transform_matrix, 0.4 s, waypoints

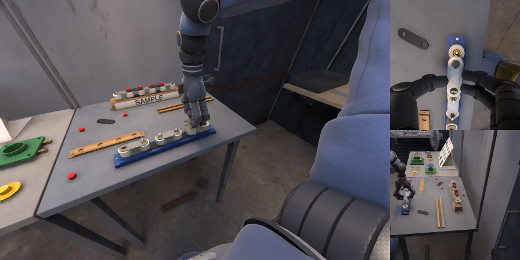R 511 -215 85, 1 0 -100, -100 -1 -1, 24, tips 0 -25 159, 15 22 160, -15 22 160. Base. Camera 131 -42 384, 69 -33 -64, -43 -90 0
matrix: 0.015 -1.000 0.005 0.511 -1.000 -0.015 0.000 -0.215 0.000 -0.005 -1.000 0.085; gripper: 0.024; thumb: 0.000 -0.025 0.159; index: 0.015 0.022 0.160; middle: -0.015 0.022 0.160
base: 0.000 0.000 0.000

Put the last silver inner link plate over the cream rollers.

matrix: 0.014 -1.000 -0.006 0.510 -1.000 -0.014 0.006 -0.221 -0.006 0.006 -1.000 0.084; gripper: 0.010; thumb: 0.000 -0.017 0.155; index: 0.015 0.017 0.158; middle: -0.015 0.016 0.158
